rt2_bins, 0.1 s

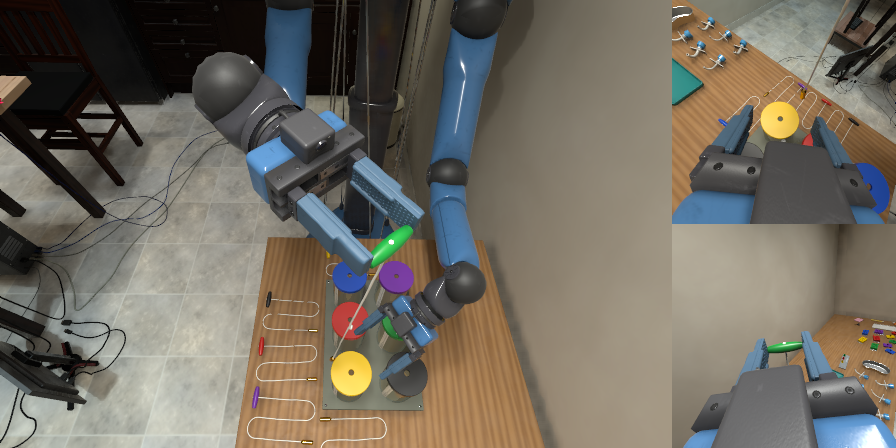R 770 44 1531, 62 78 -9, 78 -63 -1, 49. L 746 85 1078, 49 -62 -62, -78 -62 0, 84. Camera 916 27 1748, -57 -8 -82, -16 99 1

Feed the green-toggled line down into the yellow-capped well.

0 128 128 128 128 128 128 149 131 124 130 128 128 128 27
